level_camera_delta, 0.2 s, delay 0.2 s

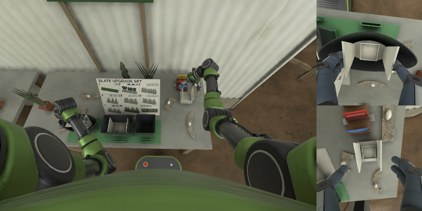R 225 833 534, 1 100 0, 100 -1 -6, 102, tips 0 -60 146, 12 59 147, -12 59 147. L -521 827 285, 0 100 0, -100 0 2, 104, tips 0 60 146, 12 -60 147, -12 -60 147. Base. Camera 997, 0 90 43, 100 0 0

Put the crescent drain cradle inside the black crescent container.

R500506500500501500501t500500500i500500500m500500500 L500500500500500500485t500492502i500508501m500508501 B500500500
